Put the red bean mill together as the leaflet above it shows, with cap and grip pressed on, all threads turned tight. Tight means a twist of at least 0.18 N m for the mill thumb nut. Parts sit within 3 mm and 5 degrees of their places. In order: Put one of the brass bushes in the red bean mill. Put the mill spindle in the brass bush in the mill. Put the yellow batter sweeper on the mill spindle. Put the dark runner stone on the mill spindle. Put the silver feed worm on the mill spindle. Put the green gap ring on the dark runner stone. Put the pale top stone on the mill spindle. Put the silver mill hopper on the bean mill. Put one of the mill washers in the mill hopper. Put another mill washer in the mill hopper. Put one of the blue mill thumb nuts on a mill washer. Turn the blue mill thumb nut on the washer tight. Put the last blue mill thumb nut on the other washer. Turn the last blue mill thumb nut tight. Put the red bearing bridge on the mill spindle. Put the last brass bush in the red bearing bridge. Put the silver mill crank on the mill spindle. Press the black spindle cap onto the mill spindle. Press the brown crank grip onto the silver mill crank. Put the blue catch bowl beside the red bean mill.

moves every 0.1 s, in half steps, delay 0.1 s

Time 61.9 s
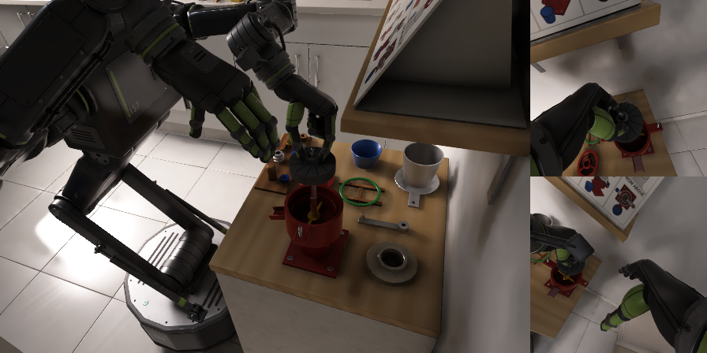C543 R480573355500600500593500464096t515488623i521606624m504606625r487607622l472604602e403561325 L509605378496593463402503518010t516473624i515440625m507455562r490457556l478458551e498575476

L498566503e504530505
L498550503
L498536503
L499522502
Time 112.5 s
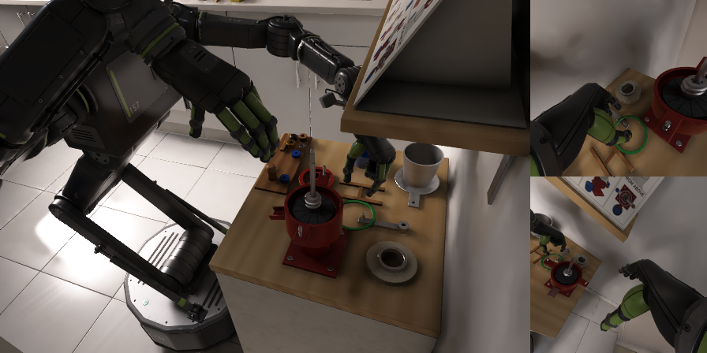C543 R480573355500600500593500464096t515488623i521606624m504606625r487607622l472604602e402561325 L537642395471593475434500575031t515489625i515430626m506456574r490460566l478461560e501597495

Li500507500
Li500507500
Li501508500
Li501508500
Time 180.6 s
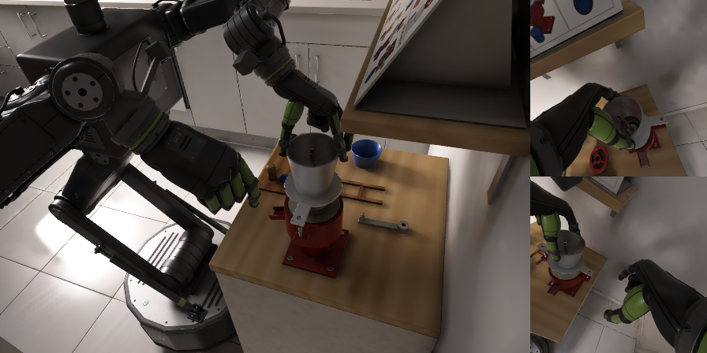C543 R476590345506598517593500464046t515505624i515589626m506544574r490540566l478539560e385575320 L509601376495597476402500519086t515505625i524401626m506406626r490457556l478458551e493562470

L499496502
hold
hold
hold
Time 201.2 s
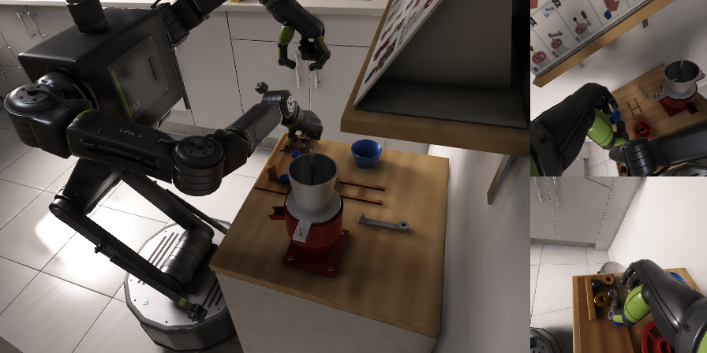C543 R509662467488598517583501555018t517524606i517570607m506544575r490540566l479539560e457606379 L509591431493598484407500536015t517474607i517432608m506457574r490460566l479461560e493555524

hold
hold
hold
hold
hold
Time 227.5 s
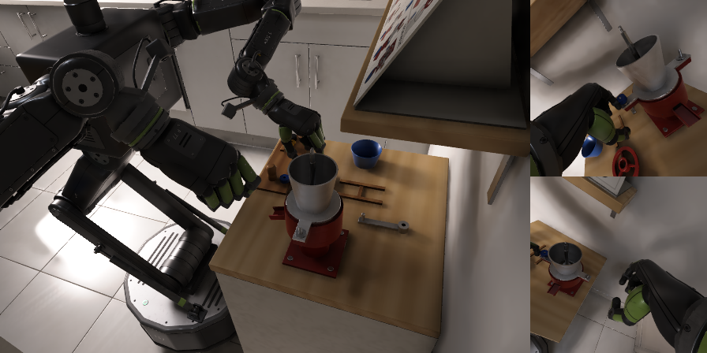C543 R476590345506598516593500464016t517525606i517568608m506544574r490540566l478539560e387577319 L510630405522596483417528549025t515483624i516429625m507456574r490460566l479461559e502574498

L513498475i499495500
L502498467i500492501
L484498468i500493501
L468496476
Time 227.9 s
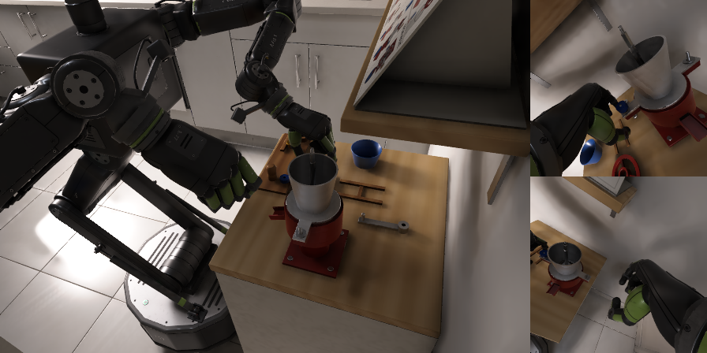C543 R476590345506598517593500464016t517525606i517568608m506544574r490540566l478539560e387577319 L514630400522596483417527548029t515483624i514421625m507456574r490460566l479461559e502574495

L461496496
L462496514i502506500e498492499
L473498530i501511499
L491498540i499514499
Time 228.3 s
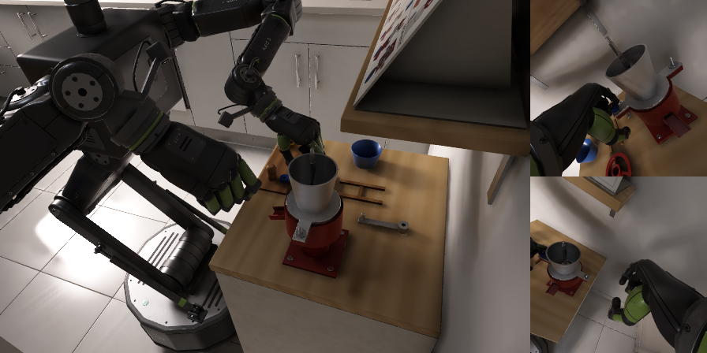C543 R476590344506598517593500464016t517525606i517568608m506544574r490540566l478539560e386577319 L507630398521596483417527549033t515483624i517413626m507456574r490460566l479461559e501574491

L514498542i498514499
L532500534i498509499
L535500510i498502500
L528500488i498497500
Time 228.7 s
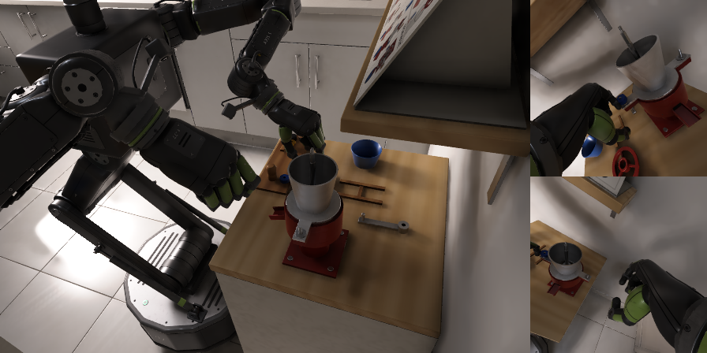C543 R476590345506598516593500464016t517525606i517568608m506544574r490540566l478539560e387577319 L510630405522596483417528549025t515483624i516429625m507456574r490460566l479461559e502574498

L514498473i499495501
L499496467i500493501
L481496469i501493501e498496469
L468496476e497494470
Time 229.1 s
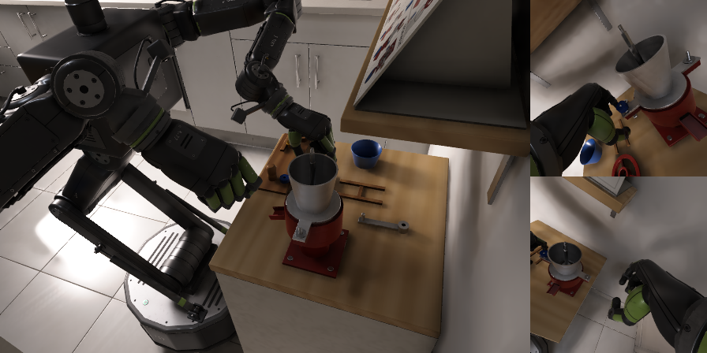C543 R476590345506598517593500464016t517525606i517568608m506544574r490540566l478539560e387577320 L514630400522596483416527548029t515483624i514421626m507456574r490460566l479461559e502575495

L460496493e497496480
L462496512i502507500e500498500
L473496530i501511499e501498516
L491496543i500513499e502496528
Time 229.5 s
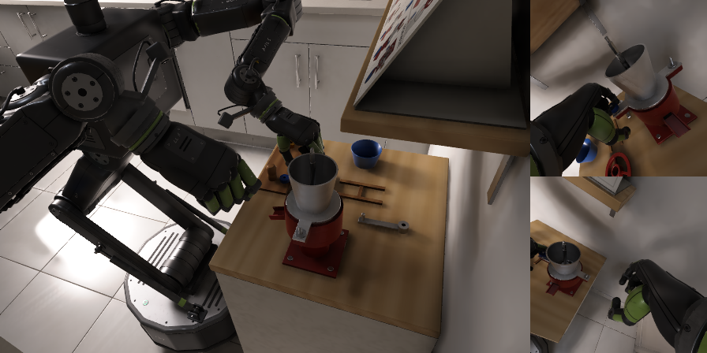C543 R475590344506598517593500464016t517525606i517568608m506544574r490540566l478539560e386577319 L507630398521596483417527549032t515483624i517415626m507456574r490460566l479461559e501574491

L514498542i499512499
L532502534i498507499
L536502509i498501500
L528500488i498498500
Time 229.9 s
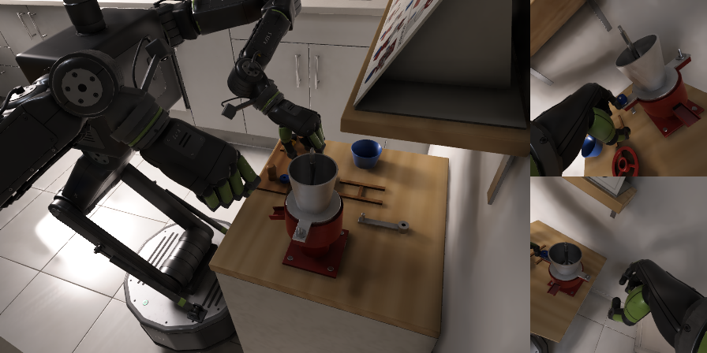C543 R476590345506598516593500464016t517525606i517568608m506544574r490540566l478539560e387577319 L510630405522596483417528549025t515483624i517429625m507456574r490460566l479461559e502574498

L513496475i498495501
L499496467i499493501
L484496468i500493501
L468496476i501498500
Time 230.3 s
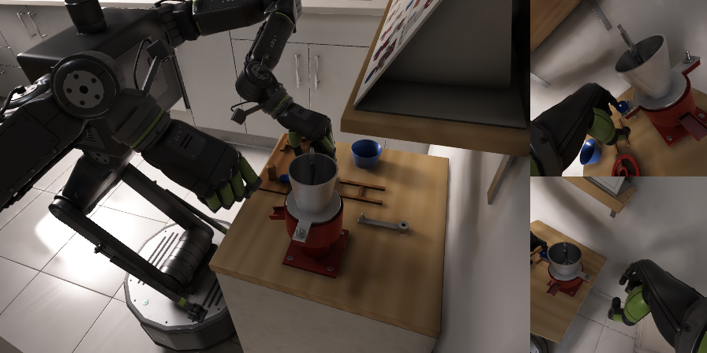C543 R476590345506598517593500464016t517525606i517568608m506544574r490540566l478539560e387577319 L514630400522596483416527548029t515483624i513422625m507456574r490460566l479461559e502575495

L459496495e497494483
L461496513i502506500
L472496529i502511500
L489496542i500515499
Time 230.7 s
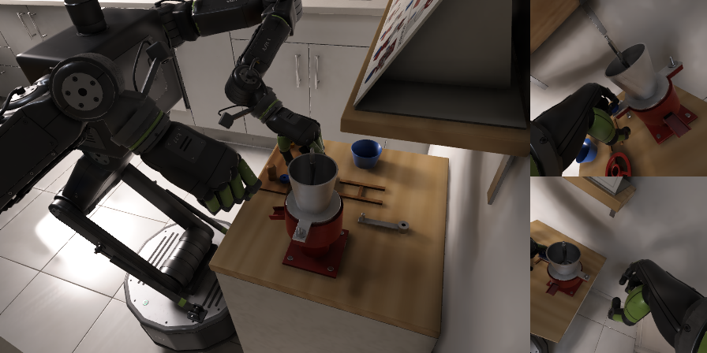C543 R476590344506598517593500464016t517525606i517568608m506544574r490540566l478539560e386577319 L507630398521596483417527549034t515483624i517412626m507456574r490460566l479461559e501574491

L513496544i499515499
L533500536i497510499
L537500510i498502500
L534500488i498497500e499496494
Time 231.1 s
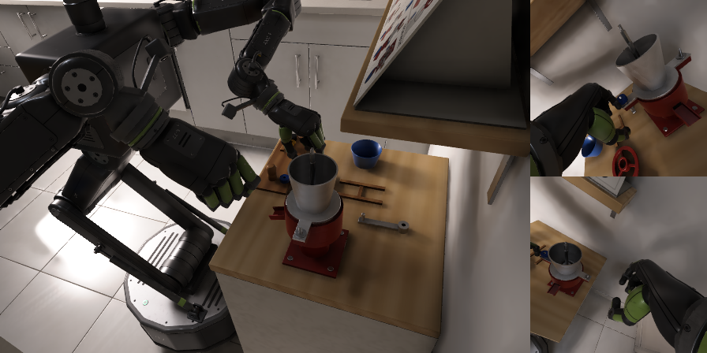C543 R476590345506598516593500464016t517525606i517568608m506544574r490540566l478539560e387577319 L510630405522596483417528549025t515483624i516429625m507456574r490460566l479461559e502574498

L524498468i499495500
L515496459i500494500
L504496471
hold
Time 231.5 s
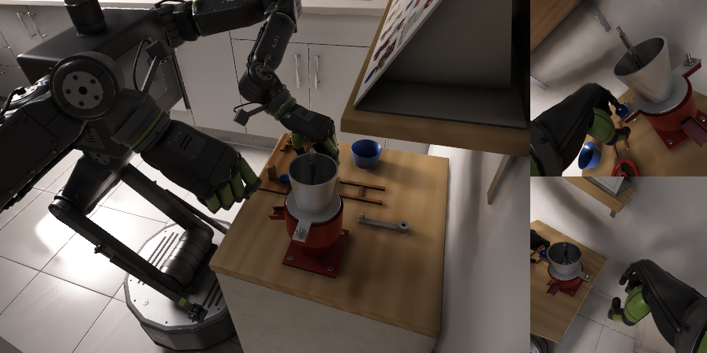C543 R476590345506598517593500464016t517525606i517568608m506544574r490540566l478539560e387577319 L516630398522596483417527549028t515483624i515424625m507456574r490460566l479461559e502574494

hold
Li500501500
hold
hold
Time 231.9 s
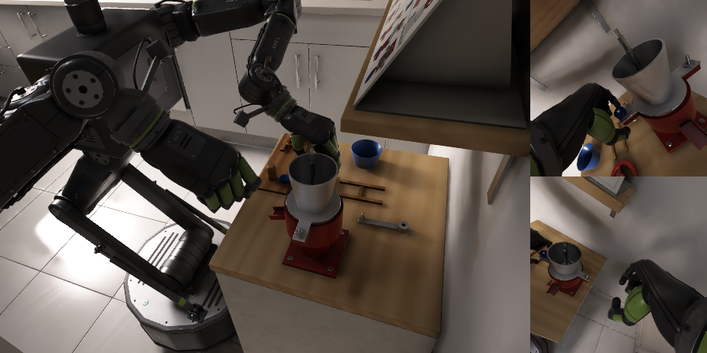C543 R476590345506598517593500464016t517525606i517568608m506544574r490540566l478539560e387577319 L516630398522596483417527548028t515483624i515423625m507456574r490460566l479461559e502575493

L499498532
L497498555
L489496539
L479496505
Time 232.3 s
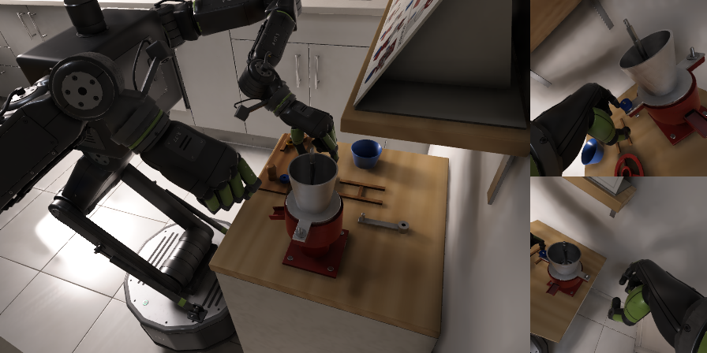C543 R476590345506598517593500464016t517525606i517568608m506544574r490540566l478539560e387577319 L515630404522596483417528548028t515483624i515424625m507456574r490460566l479461559e502575498

L486498482e499494477
L496500475
L496498475i500499501
L489498475
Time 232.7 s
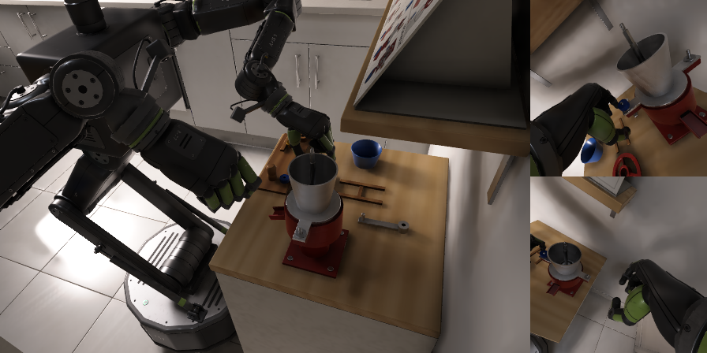C543 R476590345506598517593500464016t517525606i517568608m506544574r490540566l478539560e387577319 L514630402522596483417528548028t515483624i514423625m507456574r490460566l479461559e502574496

L493498472
L503498475i502504500
L517498500i502505500
L528494526
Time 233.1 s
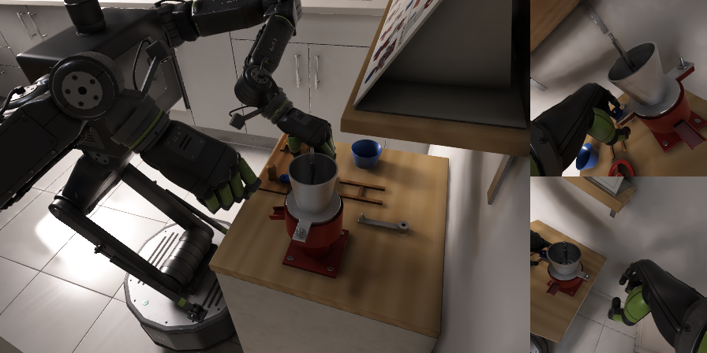C543 R475590344506598517593500464016t517525606i517568608m506544574r490540566l478539560e386577319 L514630396522596483417527549028t515483624i515423626m507456574r490460566l479461559e501575491

L522480528i500500499e500484527
L509466514
L500474503
L497488500
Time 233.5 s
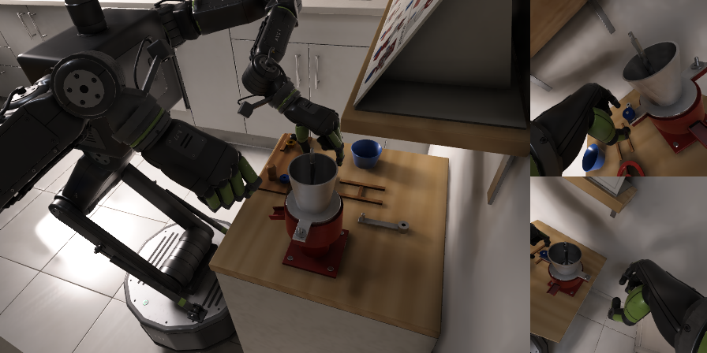C543 R476590345506598517593500464016t517525606i517568608m506544574r490540566l478539560e387577319 L518626400522596483417528548028t515483624i515424625m507456574r490460566l479461559e501572496

Li500500501
hold
hold
Lt500503501i500496501m499500504
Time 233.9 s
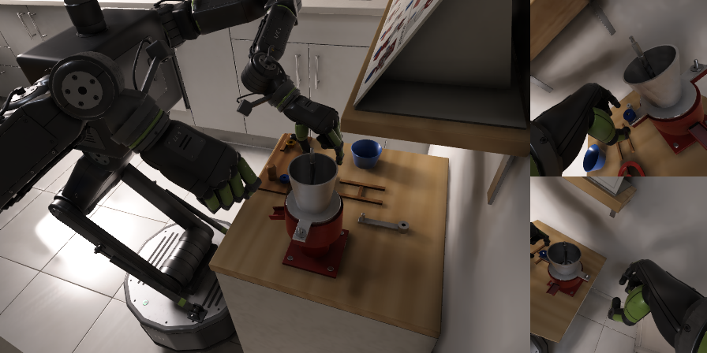C543 R476590345506598517593500464016t517525606i517568608m506544574r490540566l478539560e387577319 L518626400522596483417527549028t515483624i515424626m507456574r490460566l479461559e501572496

Lt500512502i503486501m499495522
Lt500522501i505477500m498472544
Lt500524498i506478498m499449543
Lt500517497i506485497m500446526
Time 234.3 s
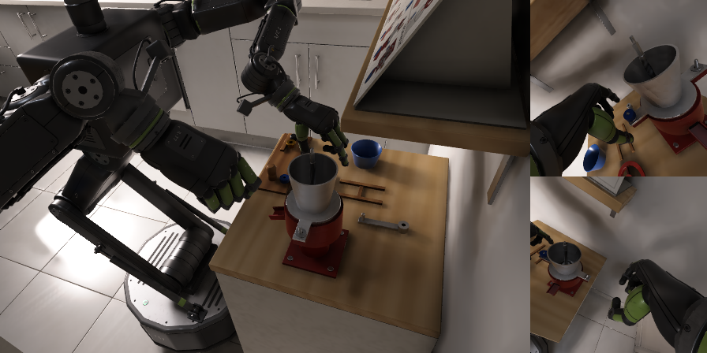C543 R476590345506598517593500464016t517525606i517568608m506544574r490540566l478539560e387577319 L518626400522596483417527549062t515500626i519404627m504442610r490460566l479461559e501572496

Lm503467506
L499498502m502483500
Lm501493500
Lt500495501i500504500m500508500
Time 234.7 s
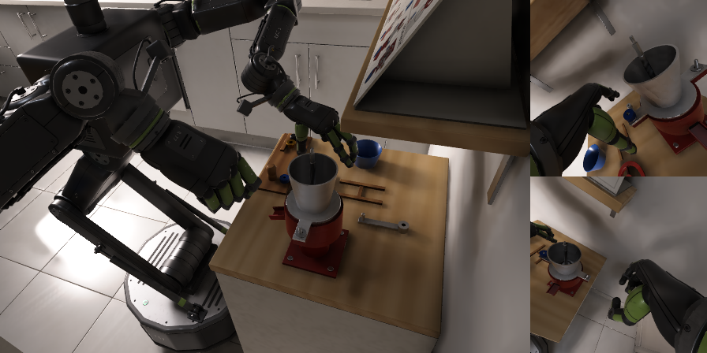C543 R476590345506598517593500464016t517525606i517568608m506544574r490540566l478539560e387577319 L518626400522596483417527549096t515512623i523397625m506396625r490460566l479461559e501572496

L500500500499496509500t500489501i500511500m500512500
L502502497499492519500t500485501m500512500
L505506494500488527500t500487500m500512500
L503506492500486530500t500488500i500508499m500512500
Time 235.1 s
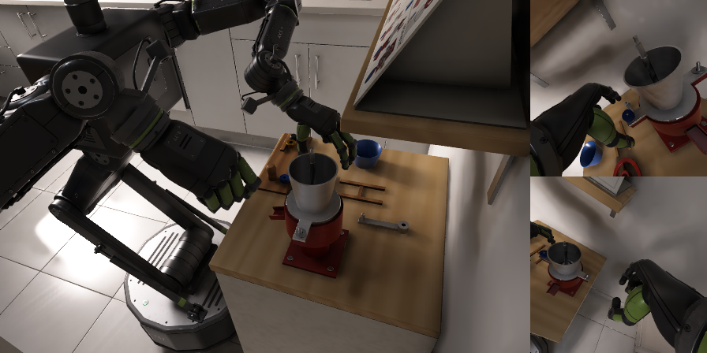C543 R476590345506598517593500464016t517525606i517568608m506544574r490540566l478539560e387577319 L518626399514598483413520545076t515499625i523408626m506408625r490460566l479461559e501572495

L500506493499482532500t500487500i500511500m500512500
L500506493497478528500t500488500i500512500m500512500
L501502498498472516500t500489500i500512500m500510500
L499498502499466504500t500498500i500505500m500505500e495492469
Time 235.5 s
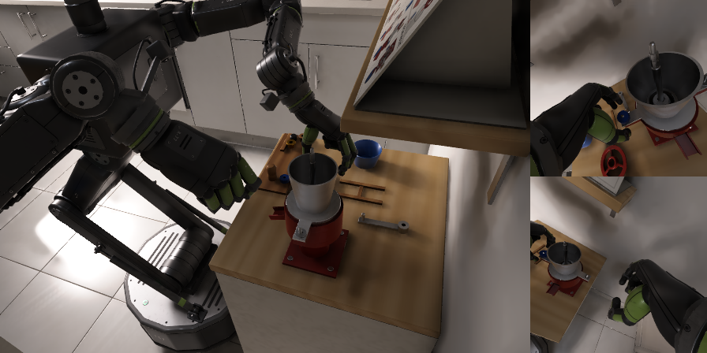C543 R476590345506598517593500464016t517525606i517568608m506544574r490540566l478539560e387577319 L518628397495598483405501532047t515484624i523420625m506423625r490460566l479461559e501574492

L498498503500462500500t500498500i500505500m500503500
L498498503500462500500t500501500i500501500m500501500
L498498503500462500500t500495499i500503499m500503499r500500499l500500499
L496496502500464500500t500497500i500502500m501500500r500499500l500500501
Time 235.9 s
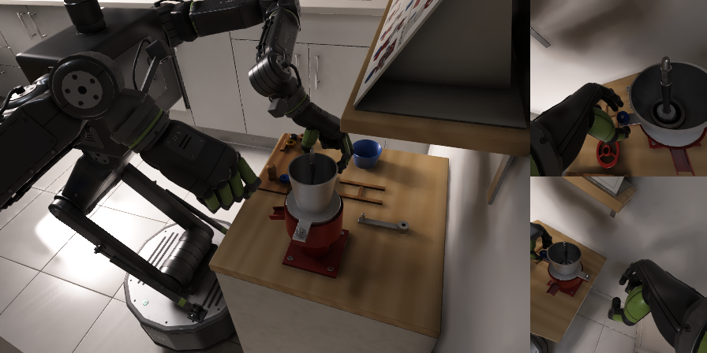C543 R476590345506598517593500464016t517525606i517568608m506544574r490540566l478539560e386577319 L518628397499598482400500505040t515482624i523426625m506428625r490460566l479461559e500573485

L496498502500464500500t500496500i500502500m500502500l500501500
L498498503500462500500t500501500i500499500m500499500l500500501e488494462
L498498503501462498500t500501500i501500500m500499500
L498496503501464498500t500501500
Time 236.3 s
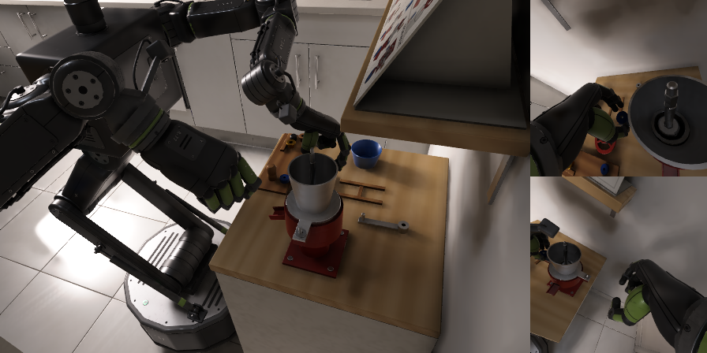C543 R476590345506598517593500464016t517525606i517568608m506544574r490540566l478539560e387577319 L517628397504598483403500477035t515479624i523428625m506429625r490459566l479461560e498573478

L498498503500472500500r500501500
L498498503500480500500
L498498503500488500500i499500500
hold
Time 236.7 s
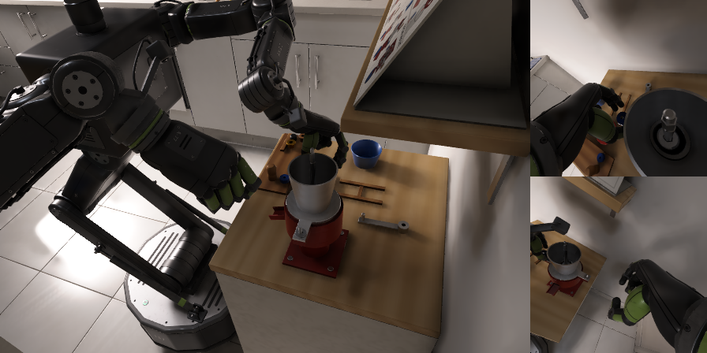C543 R476590345506598517593500464016t517525606i517568608m506544574r490540566l478539560e387577319 L517628397507598484409500459036t515479624i524428625m507428625r490460566l479461560e496573472

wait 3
L499500502t500495500i500504500m500504500
hold
L497498500502498501500i500504500m500504500
Lt500501500i500504500m500504500
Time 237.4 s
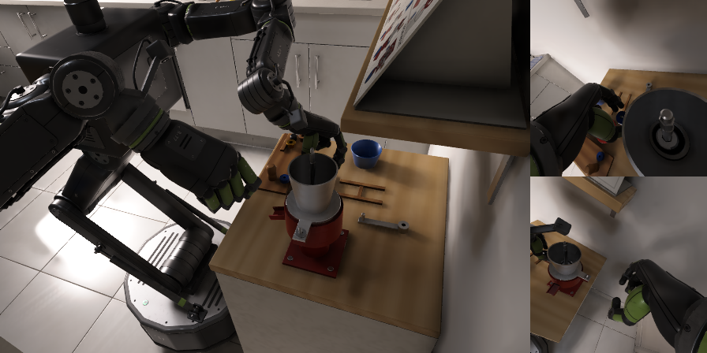C543 R476590345506598517593500464016t517525606i517568608m506544574r490540566l478539560e387577319 L517628397507598484409500458030t515476624i523431625m507431625r490460566l479461560e496574471

L499498502500500500500i500504500m500504500
Li500504500m500504500
L499498504i500505500m500504500
Li500504500m500504500
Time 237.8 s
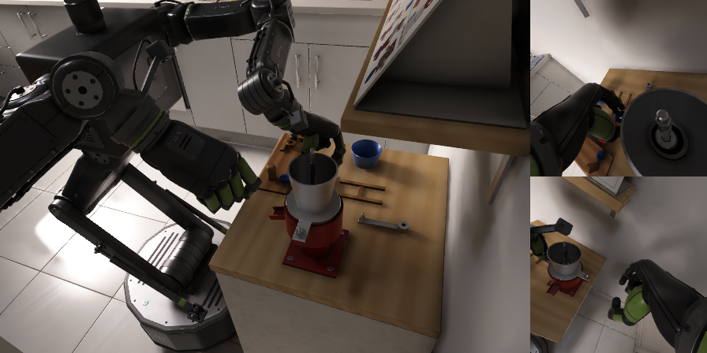C543 R476590345506598517593500464016t517525606i517568608m506544574r490540566l478539560e387577319 L517628397507599485409500457026t515477624i523435625m507435625r490460566l479461560e496574470

Li500505500m500504500
L499498502500506500500i500505500m500505500
L499498502499518502500i501500500m500505500
L499498502499530502500t500497500i500502500m500501500
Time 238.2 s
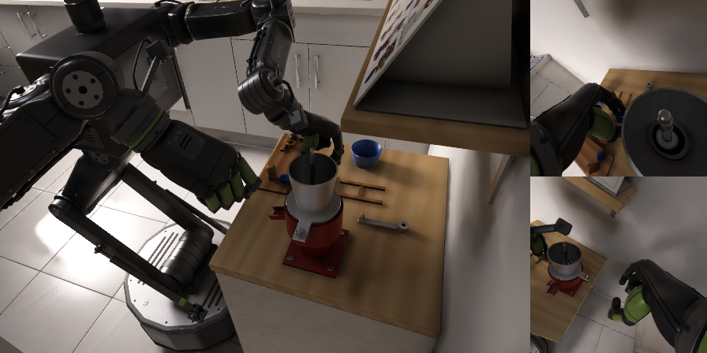C543 R476590345506598517593500464016t517525606i517568608m506544574r490540566l478539560e387577319 L517628397507599485409500459022t515477624i524440626m507440625r490460566l479461560e496574471

L499498502498536499500t501484496i499508497m499505497r500499498l500500498
L499498502498536499500t503471490i497515494m499511493r500500497l501500497
L499498502500536500500t503471489i497516493m499512493r500500497e508492530
L502496501500536500500t502475492i497516494m500511495r500500497l501499497
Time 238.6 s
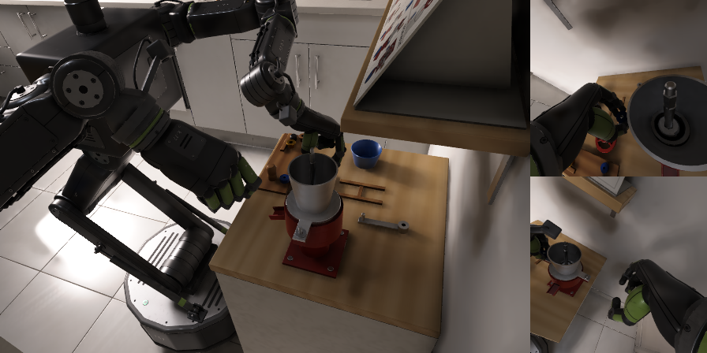C543 R476590345506598517593500464016t517525606i517568608m506544574r490540566l478539560e387577319 L517629397503599483402500482016t516473624i524440626m506442624r490460564l479461558e499574478

L502496501500536500500r500500497
L499496502499534502500r500500497l500500498
L499496502497534500500r500500497l500500498
L500496500498536499500t502473491l500500498
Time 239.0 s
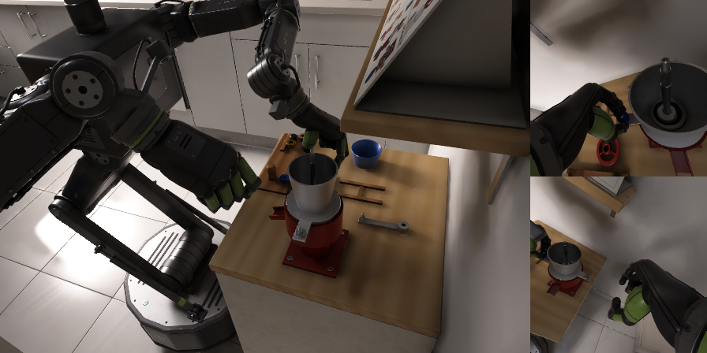C543 R476590345506598517593500464016t517525606i517568608m506544574r490540566l478539560e387577319 L517628397498599483400499508016t516472624i524440626m507443624r490460561l479460555e500573485

L500496500500536500500i497517494m498511495r500499497l500499498
L499498502500534500500i497516494l500499498
L499498502498534499500t502470488i496518492m499512494
L499498502500536500500t502467486i496520491m500514493r499499499l500499498e503502527
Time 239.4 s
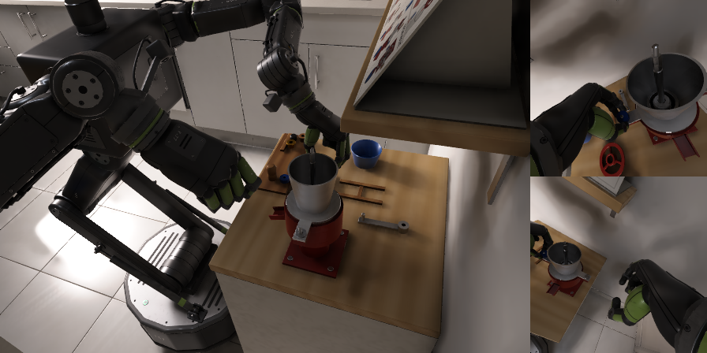C543 R476590345506598517593500464016t517525606i517568608m506544574r490540566l478539560e387577319 L518628397494599484406499533015t516472624i524440626m506443624r490459558l479459552e501575491

L499498502499536502500t502465485i496522491
L499498502499536502500r500499499
L497498500500536500500r500498499
L497498500500534500500
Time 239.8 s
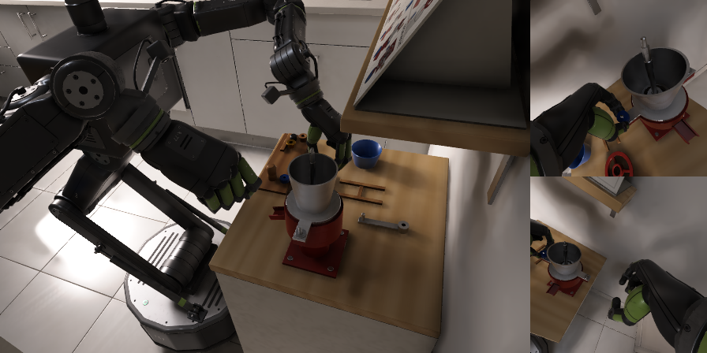C543 R476590345506598517593500464016t517525606i517568608m506544574r490540566l478539560e387577319 L518628397490598486418499557015t517472624i519440626m507444624r490458556l478458551e502576496

L497498500500534500500
L497498500500536500500t497465485i502523490m498512494
L496498502500536500500e501508506
L498498503499536502500
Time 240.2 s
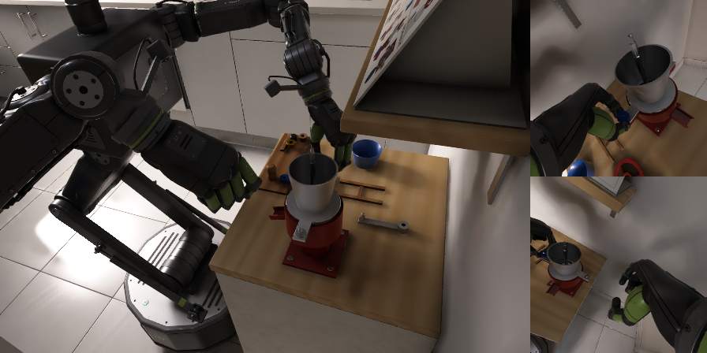C543 R476590345506598517593500464016t517525606i517568608m506544574r490540566l478539560e387577319 L518628396487598489435500576015t520472624i517440626m506446624r490457556l478458550e502578498

L498498503499536502500t495465484i504524489m501509495
L498498503500530500500t494465484
L498498503
L496498502502506501500t494466484i498522490
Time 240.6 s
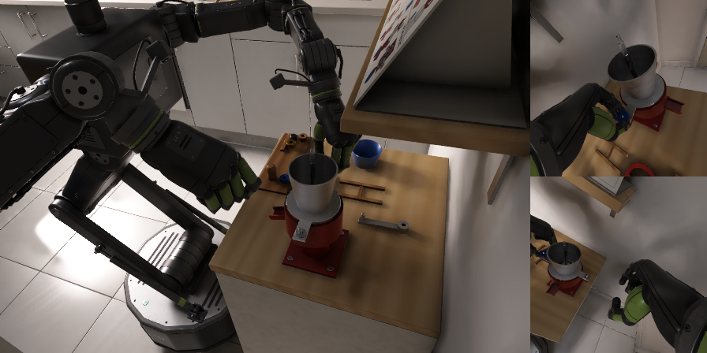C543 R476590345506598517593500464016t517525606i517568608m506544574r490540566l478539560e386577319 L518628396484598492455500589014t518472624i522439626m505445624r490457556l478458550e502581498

Lt497466485i497521491m500512494
hold
Lt500479493i497512495m499508496
Lt501497499i498502499m499502499
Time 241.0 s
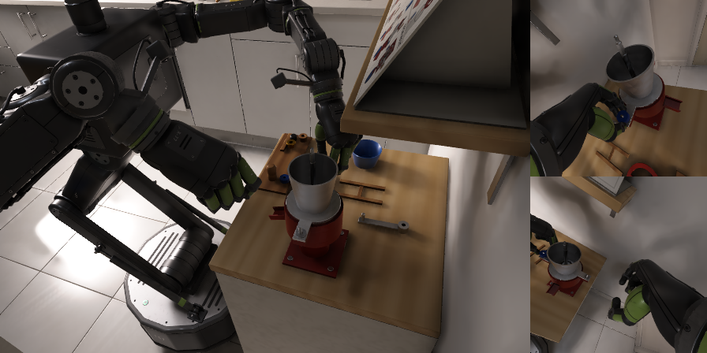C543 R476590345506598517593500464016t517525606i517568608m506544574r490540566l478539560e386577319 L518628396484598493457500590014t512471623i526441626m507443625r490457556l478458550e502581498

Lt502502500i499498500m499499500
Lt502504500i499496500m500497500
Lt502507500i499491500m499491500r500501501l500501501
Lt502509500i499488499m500486500r500501502l501503503
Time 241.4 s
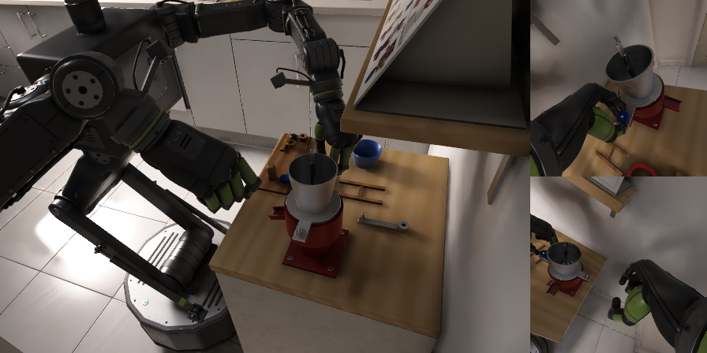C543 R476590345506598517593500464016t517525606i517568608m506544574r490540566l478539560e386577319 L518628396484598493458500591020t513474623i525437626m506441625r490457556l478458550e502581498

Lt501504500i500492499m500488500r500502506l500501504
L500498503t501500501i500497500m500494501r500501504l500501503
Li500501500m500499500r500501507l500501505
Lm500501500r500501505l501501504
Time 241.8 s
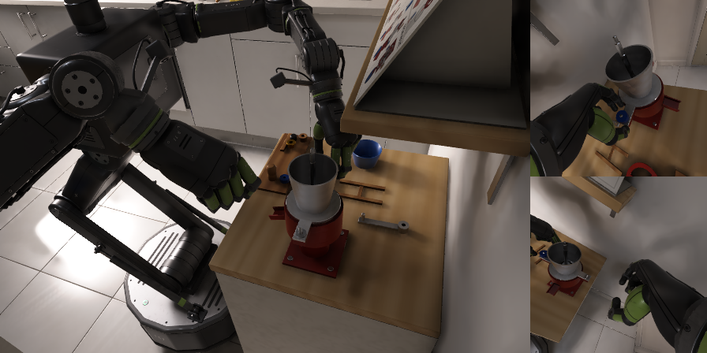C543 R476590345506598517593500464016t517525606i517568608m506544574r490540566l478539560e387577319 L517628396483598493458500591038t515480624i524427625m506427625r490459561l478460554e502581498

Lr500501503l501500504
Lr500500501
Lr500500501
Rt500500501i500500501
Rt501496507i499506509
Rt501484516i497519516
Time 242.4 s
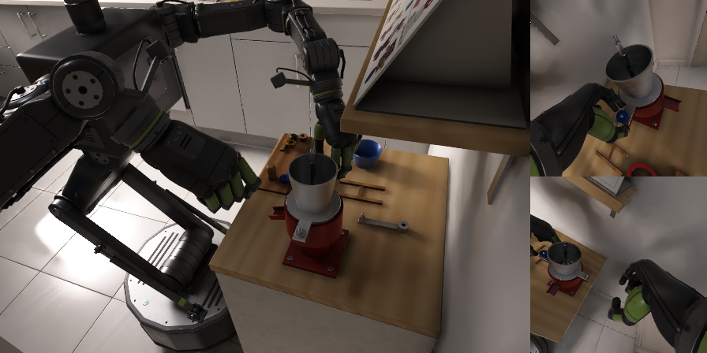C543 R476590345506598517593500464016t517525606i517569608m506544574r490540566l478539560e387577319 L517628396483598493458499591035t515479624i524428625m506428625r490460566l479461559e502581498

Rt500472516i498531514
Rt498471509i499526506
Rt498479502
Rt498490499i501506499
